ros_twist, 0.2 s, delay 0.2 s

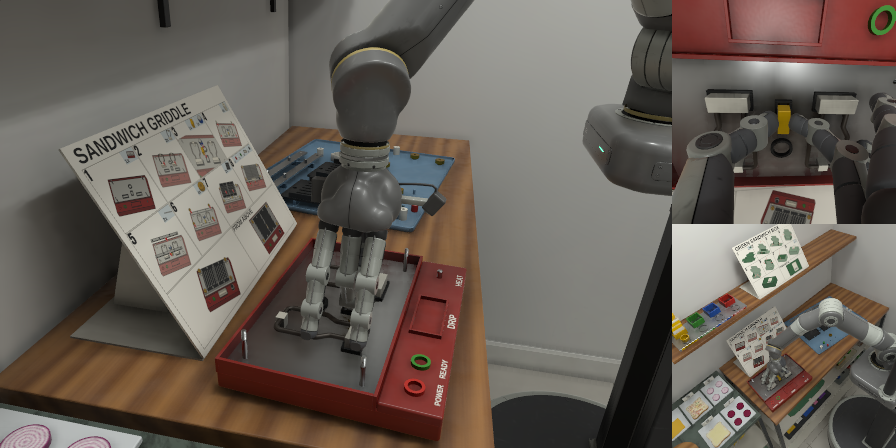R 503 390 925, 0 6 -100, 8 100 6, 8, tips 0 -17 175, 30 99 175, 0 14 178, -30 100 174. Base. Camera 403 980 1301, 20 -89 -42, -97 -23 3

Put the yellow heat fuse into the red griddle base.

twist: {linear: {x: 0.000, y: 0.001, z: -0.011}, angular: {x: 0.00, y: 0.00, z: 0.00}}
gripper: {position: 0.000}
thumb: {thumb_x: 0.000, thumb_y: 0.000, thumb_z: 0.000}
index: {index_x: 0.000, index_y: 0.000, index_z: 0.000}
middle: {middle_x: 0.000, middle_y: 0.000, middle_z: 0.000}
ring: {ring_x: 0.000, ring_y: 0.000, ring_z: 0.000}
cmd_vel: {linear: {x: 0.000, y: 0.000}, angular: {z: 0.00}}
